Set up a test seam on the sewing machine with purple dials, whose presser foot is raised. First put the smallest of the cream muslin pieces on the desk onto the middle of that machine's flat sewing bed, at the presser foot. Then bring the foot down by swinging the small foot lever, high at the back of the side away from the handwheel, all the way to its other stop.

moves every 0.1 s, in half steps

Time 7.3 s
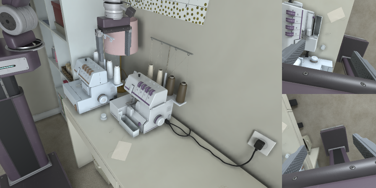C534 R401562339500600500422500437110e342482362 L477572420500600500422500437110e418482429

R497498500 L497498500
L497504500500496500500
L497512497500490500494
L499524493500482500500
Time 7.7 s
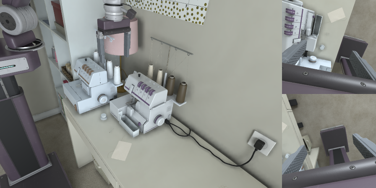C534 R401561339500600500422500437110e342482362 L477574419500600500426500433104e418482428

L499540487500472500496
L501550486500466500500
L501552486499464498495
L501552486500462497500
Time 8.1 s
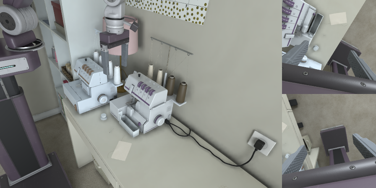C534 R401562339500600500422500437110e342482362 L478586416500600500445500417095e423486427

L498554486502462499496
L500554484500462500500
L501552486499462498495
L501552486499464498500
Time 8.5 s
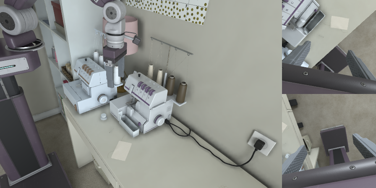C534 R401561339500600500422500437110e342482362 L479596413500600500467500405086e428490424

L501552486499464498496
L501552486500462500500
L500552484500462500495
L500552484499464498500
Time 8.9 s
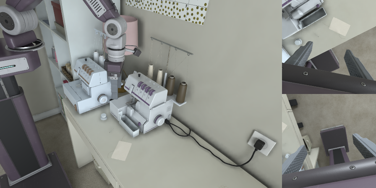C534 R401561339500600500422500437110e342482362 L479608410499600500495500400077e434497421

L503550485500464497496
L503548485500462497500
L500548484500462500495
L500550484500462500500
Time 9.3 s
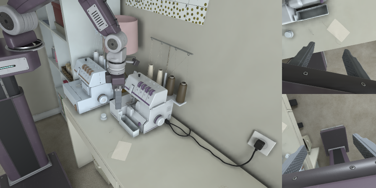C534 R401561339500600500422500437110e342482362 L480621406499600501526501404068e439504418

L503554482499462498496
L503556482499464498500
L504554480499464498495
L503554479499462498500
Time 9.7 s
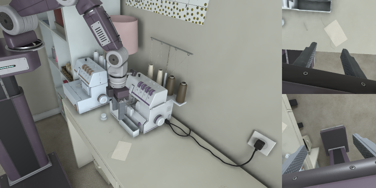C534 R401561339500600500422500437110e342482362 L482633402499600500552501415059e443514414

L501554480499462498496
L501552480502464499500
L503550479502464499495
L503552479499462498500
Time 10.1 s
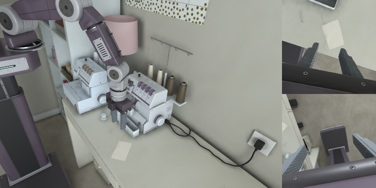C534 R401561339500600500422500437110e342482362 L483645398499600501574501432050e446525411

L503552479499462498496
L503550479499462498500
L503550479499462498496
L503550479499464498500
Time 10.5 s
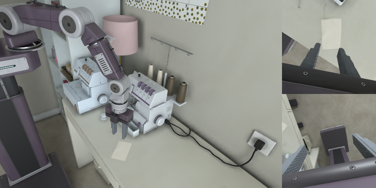C534 R401561339500600500422500437110e342482362 L484655394499600500588501453042e447537408

L503548479500464497500
L501540483500470497500
L501528489499480498500
L500514494499490498500
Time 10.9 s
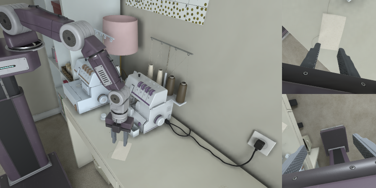C534 R401562339500600500422500437110e342482362 L485665390500600500597500474042e447547406

L499502498500496500497
L497498500500498500497
L497498500500500500497
hold
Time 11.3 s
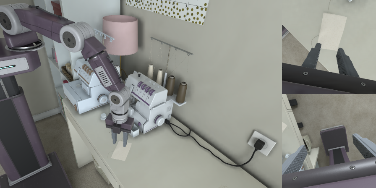C534 R401561339500600500422500437110e342482362 L485665390499600500597501475039e447549406

hold
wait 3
L496494501
hold
hold
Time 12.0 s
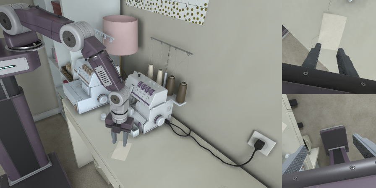C534 R401561339500600500422500437110e342482362 L484665390499600500597501475039e447548406

hold
L498512501
L498528501
L500550500
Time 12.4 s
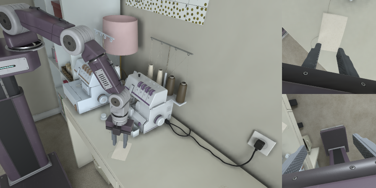C534 R401561339500600500422500437110e342482362 L485669390499600501597501475039e446552406

L503562500
L501556502
L500540500
L500528500
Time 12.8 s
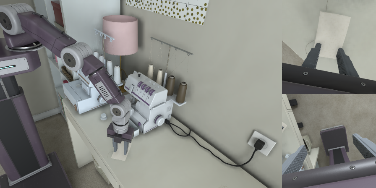C534 R401562339500600500422500437110e342482362 L485680390499600501597501475039e443567408

L497524500
L497520500
L497518500
hold
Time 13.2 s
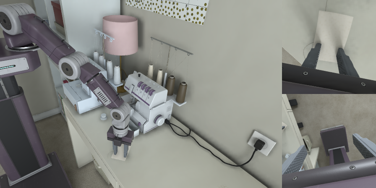C534 R401561339500600500422500437110e342482362 L486685390500600500597501475039e439578409

hold
L498502501500500500490
L498502501500500500490
L494502502500500500490e504492499
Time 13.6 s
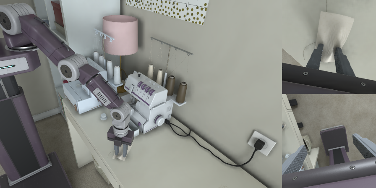C534 R401561339500600500422500437110e342482362 L486685390500600500597500475020e438580410

L494502502500500500490e507486496
L494502502500500500490
L496502501500500500490
L496502501500500500495
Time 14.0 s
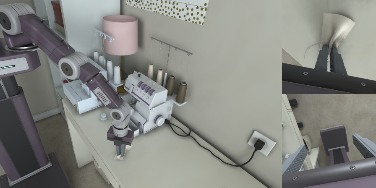C534 R401561339500600500422500437110e342482362 L486685390500600500597500475006e439578409

hold
hold
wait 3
L496490501
L496478501
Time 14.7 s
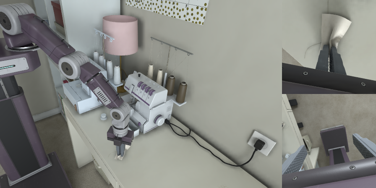C534 R401562339500600500422500437110e342482362 L485684390500600500597500475002e440576409

L498462501
L497452500
L496454501
L496464501
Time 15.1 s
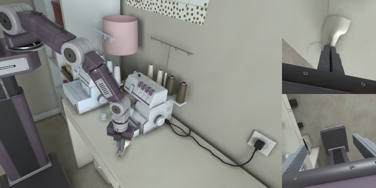C534 R401561339500600500422500437110e342482362 L486676390500600500597500475002e445561407

L496480501
hold
hold
hold
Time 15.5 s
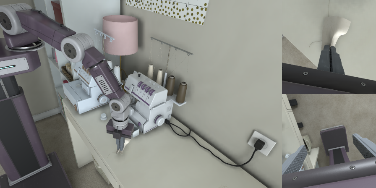C534 R401561339500600500422500437110e342482362 L485674390500600500597500475002e445559407

hold
L495482507500504500500
L493462514500508500500
L488436523500514500500
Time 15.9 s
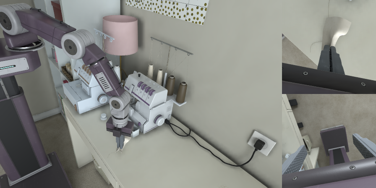C534 R401561339500600500422500437110e342482362 L485670391500600500596500472002e447553407

L482418534500518500500
L474414552501522502500
L467424569501524502500
L463444582501526502500
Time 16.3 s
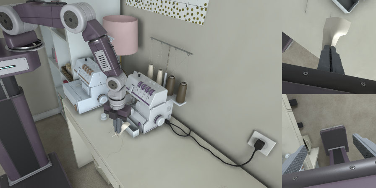C534 R401562339500600500422500437110e342482362 L481654401501600500591499458002e448531412

L458462592501528502500
L455476597501530502500
L455484600501528502500
L455488600501526502500
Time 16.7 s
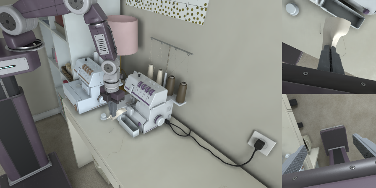C534 R401561339500600500422500437110e342482362 L472648422500600500580499440002e448520425

L455490600501526502500
L457492600501528502500
L465494600503526500500
L485500592503518500500
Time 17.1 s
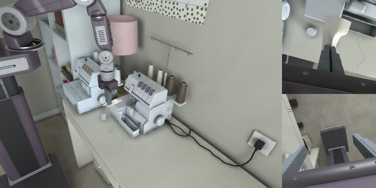C534 R401561339500600500422500437110e342482362 L464646443500600500567500426002e447517441

L508506583501512502500
R497500500 L529512570
L541514560
L539512545502500499500
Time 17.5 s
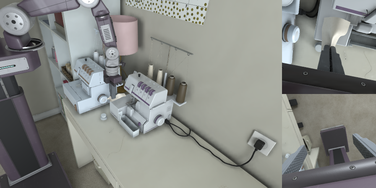C534 R401562339500600500422500437110e342482362 L468648457499600500563500422002e447521452

L528508532
L512504516
L502500506
hold
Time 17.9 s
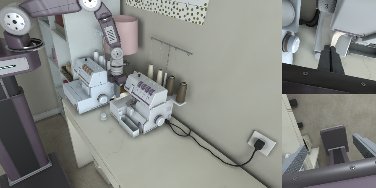C534 R401562339500600500422500437110e342482362 L473650463500600500563500422002e447524454

hold
hold
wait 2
L499498498
hold
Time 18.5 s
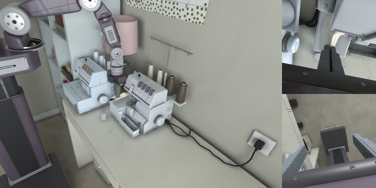C534 R401562339500600500422500437110e342482362 L473650462500600500563500422002e447524454

hold
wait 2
L500508497
L502520496
L503528495
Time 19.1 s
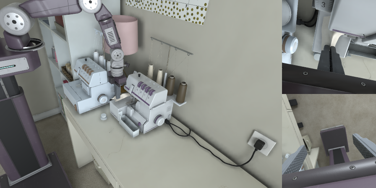C534 R401562339500600500422500437110e342482362 L473653462500600500563500422002e448526454

L506530495
L503526497
L500520497
L499518498
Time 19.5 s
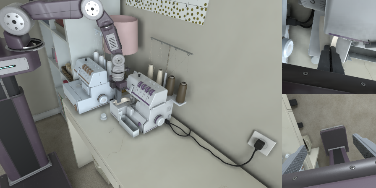C534 R401562339500600500422500437110e342482362 L475659461500600500563500422002e449532454

L498516501
hold
L497502500500500500540
hold
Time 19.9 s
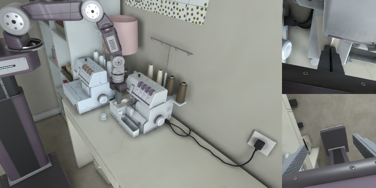C534 R400562339500600500422500437110e342482362 L475660461500600500563500422002e449534454

hold
hold
L499502498
L503502495
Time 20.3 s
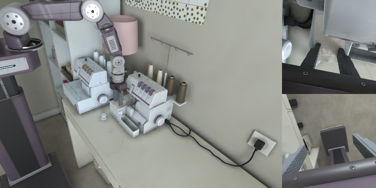C534 R400562339500600500422500437110e342482362 L475660461500600500563500422041e449534454

L506502492
L509502489
L511502488
L512502490
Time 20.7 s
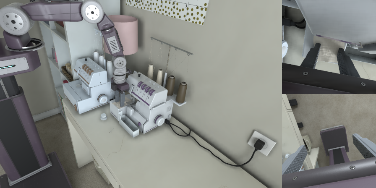C534 R400562339500600500422500437110e342482362 L477660459500600500563500422041e450535452

L508502491
L505502493
hold
hold
hold
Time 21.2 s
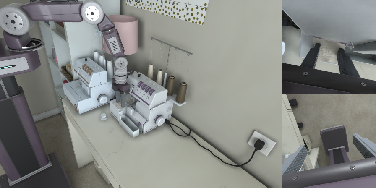C534 R400562339500600500422500437110e342482362 L479660458500600500563500422042e450536451

L496486498
L493466501500500500490
L490440506
L483418514500500500478
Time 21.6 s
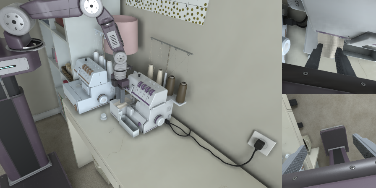C534 R401562339500600500422500437110e342482362 L478654459500600500563500422032e449529451

L480404523
L482398531500500500490
L494402545
L509412559500500503493
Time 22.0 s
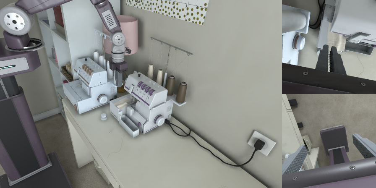C534 R400562339500600500422500437110e342482362 L476631467501600500563500422000e442511454

L526430570
L540448574
L548470567
L546488556
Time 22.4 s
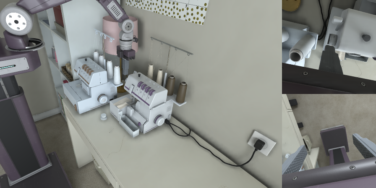C534 R401562339500600500422500437110e342482362 L483622480500600500563500422000e440512460

L540500540
L531504526
L515504514
hold
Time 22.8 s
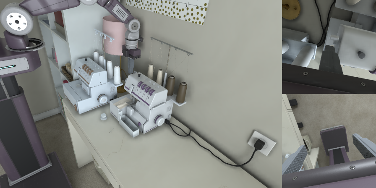C534 R401562339500600500422500437110e342482362 L490623487499600500563500422000e442520463

hold
hold
L507500505
L515502511
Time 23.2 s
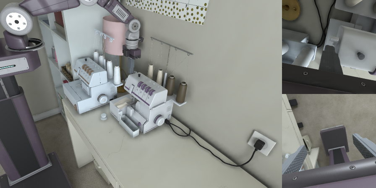C534 R400562339500600500422500437110e342482362 L491623487500600500563500422000e442520464

L517506514
L517510514
L516512515
L517514517
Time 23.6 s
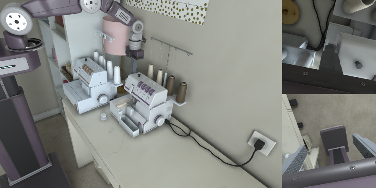C534 R400562339500600500422500437110e342482362 L494625490499600500563500422000e444528465

L517518517
L519522516
L516520512
L511518509
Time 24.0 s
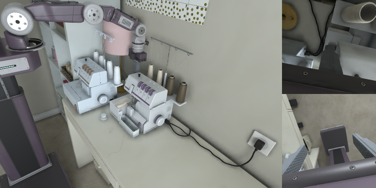C534 R401562339500600500422500437110e342482362 L499630494499600500563500422000e445540466

L507516508
L504514505
L501508502
hold
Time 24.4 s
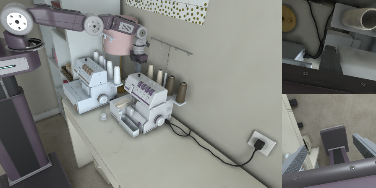C534 R401562339500600500422500437110e342482362 L500633495500600500563500422000e445552466

hold
hold
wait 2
L495482497
L492462497500500500510
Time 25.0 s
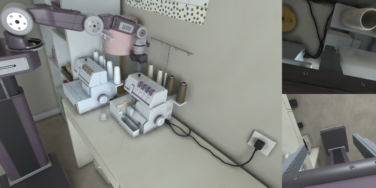C534 R401562339500600500422500437110e342482362 L500632495499600500563500422000e445550466

L488436489502500499507
L481418482500500500536
L478418471
L477430467500500500540
